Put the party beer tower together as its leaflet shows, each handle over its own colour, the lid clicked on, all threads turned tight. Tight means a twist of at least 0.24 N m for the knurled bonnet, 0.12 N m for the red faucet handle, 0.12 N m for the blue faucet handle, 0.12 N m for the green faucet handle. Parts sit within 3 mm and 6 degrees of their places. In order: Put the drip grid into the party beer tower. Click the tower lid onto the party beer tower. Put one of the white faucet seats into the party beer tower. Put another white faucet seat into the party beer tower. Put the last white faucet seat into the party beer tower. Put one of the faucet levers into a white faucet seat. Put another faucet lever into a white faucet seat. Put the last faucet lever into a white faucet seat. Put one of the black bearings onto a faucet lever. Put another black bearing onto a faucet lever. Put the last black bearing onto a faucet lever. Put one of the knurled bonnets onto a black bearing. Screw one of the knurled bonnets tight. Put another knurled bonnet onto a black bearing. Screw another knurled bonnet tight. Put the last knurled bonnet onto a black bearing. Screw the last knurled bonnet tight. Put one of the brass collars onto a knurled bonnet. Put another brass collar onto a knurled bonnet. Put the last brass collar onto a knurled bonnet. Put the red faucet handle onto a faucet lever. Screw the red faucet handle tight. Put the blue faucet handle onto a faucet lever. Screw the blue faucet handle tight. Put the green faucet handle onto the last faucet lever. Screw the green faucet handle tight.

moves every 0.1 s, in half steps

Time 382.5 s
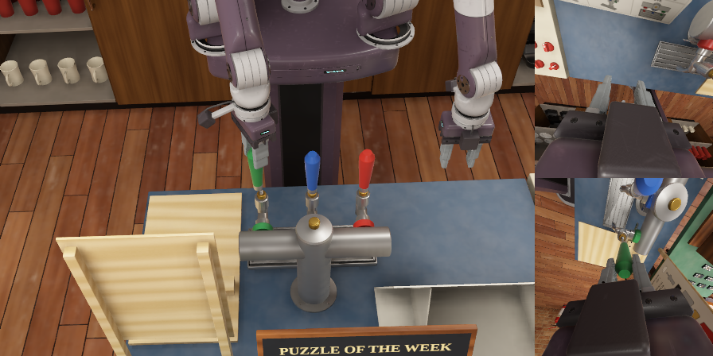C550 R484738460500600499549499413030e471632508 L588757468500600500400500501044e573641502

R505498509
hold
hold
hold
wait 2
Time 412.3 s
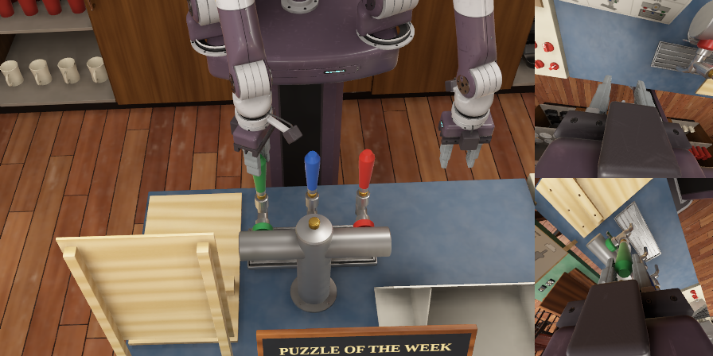C550 R484744460500600500544500590030e472635504 L588757468500600500400500501044e573641502

hold
hold
R500498503500486500500
R498498501500472500500
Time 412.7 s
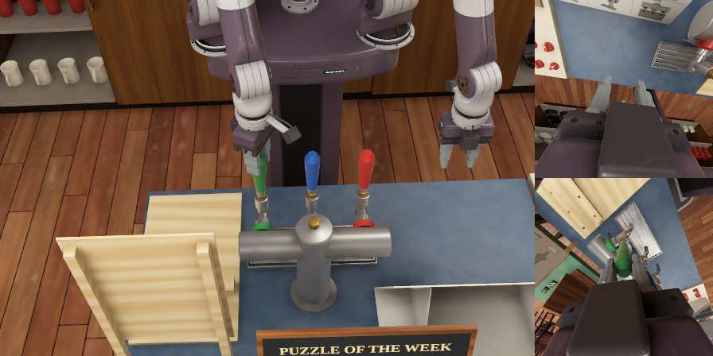C550 R484744460500600500542500591030e472635504 L588757468500600500400500501044e573641502

R498498501500466500500
R498498501500468500500
R500498503500480500500
hold
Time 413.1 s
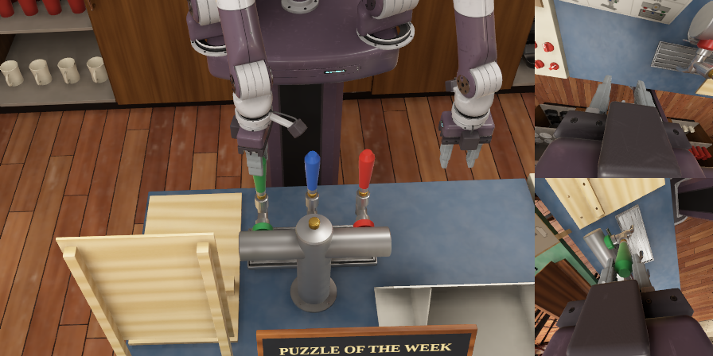C550 R484744460500600500522500598030e472635504 L588757468500600500400500501044e573641502

hold
hold
R498498501500500500518
hold
hold
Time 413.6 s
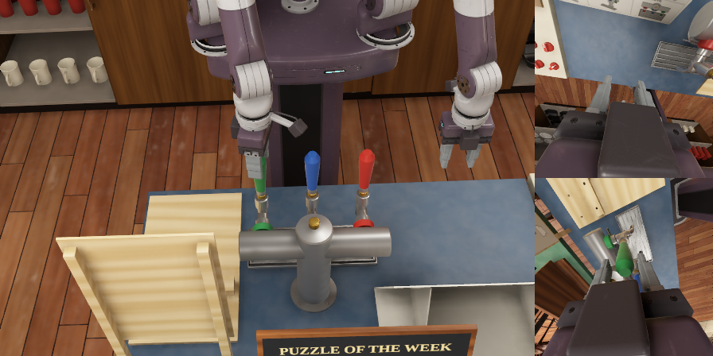C550 R484744460500600500521500598048e473635504 L588757468500600500400500501044e573641502

hold
hold
hold
R498480504
R495460504
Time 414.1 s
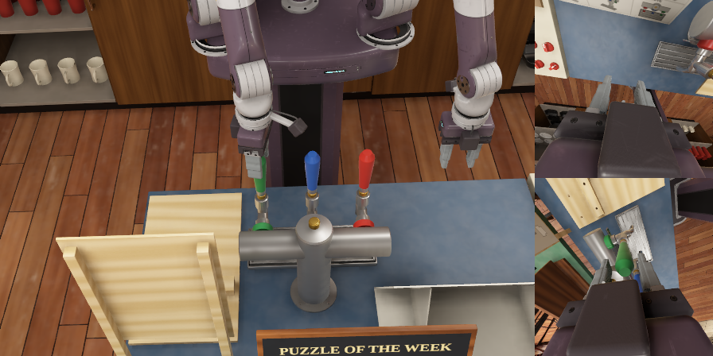C550 R484743460500600500521500598048e472634505 L588757468500600500400500501044e573641502

R486448511
R470446523
R447468539
R431492551
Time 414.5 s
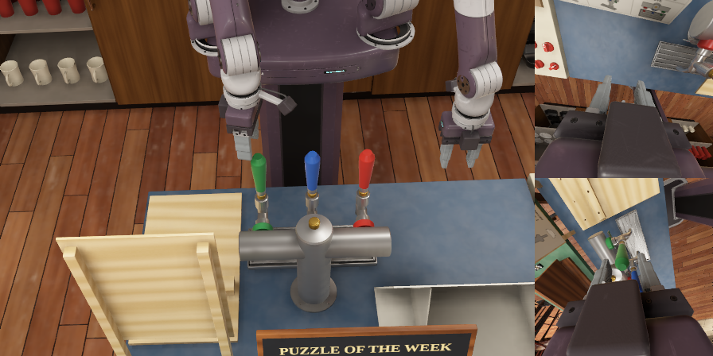C550 R478733465500600500521500598048e468628514 L588757468500600500400500501044e573641502

R423504557
R422508556
R426508555e478490530
R435506550
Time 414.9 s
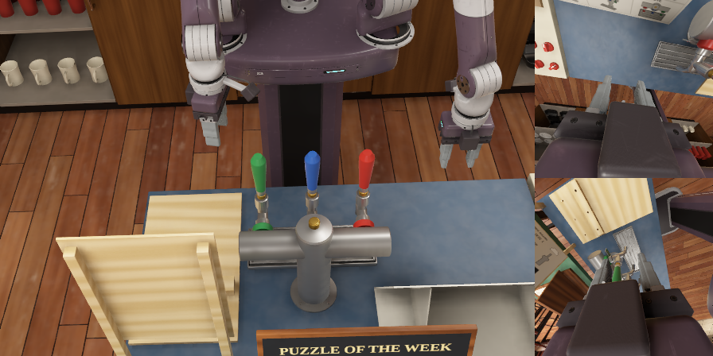C550 R461735476501600499521500598048e462626523 L588757468500600500400500501044e573641502

R449504539
R465504527501500502500
R483502514
hold
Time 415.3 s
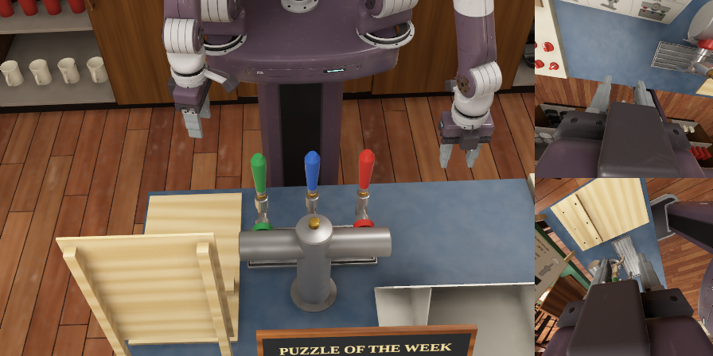C550 R454736482500600500521500598048e460625526 L588757468500600500400500501044e573641502

hold
hold
hold
hold
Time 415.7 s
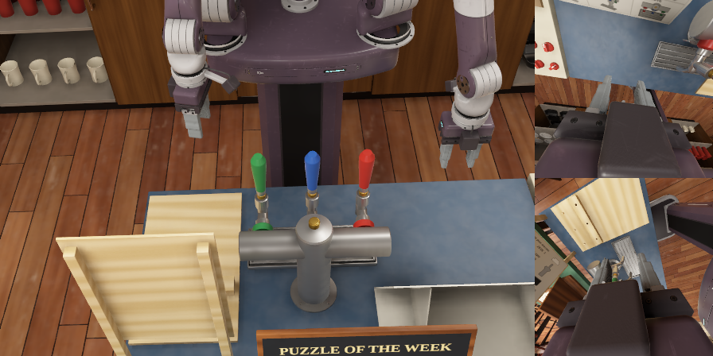C550 R454736482500600500521500598048e460625526 L588757468500600500400500501044e573641502

hold
hold
hold
hold
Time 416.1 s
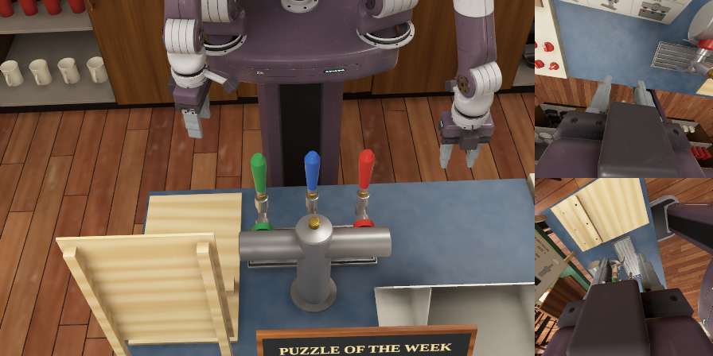C550 R453736482500600500521500598048e460625526 L588757468500600500400500501044e573641502

hold
hold
hold
hold
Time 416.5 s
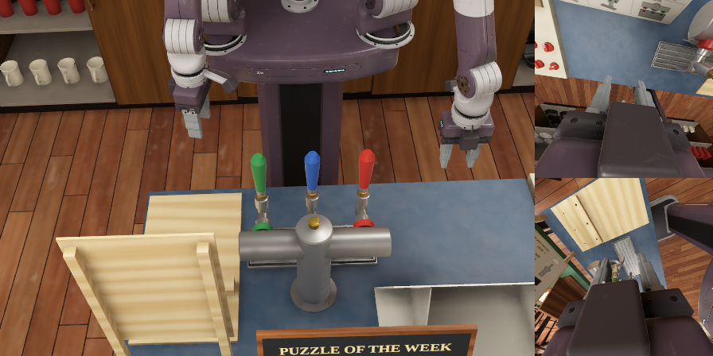C550 R453736482500600500521500598048e460625526 L588757468500600500400500501044e573641502

done
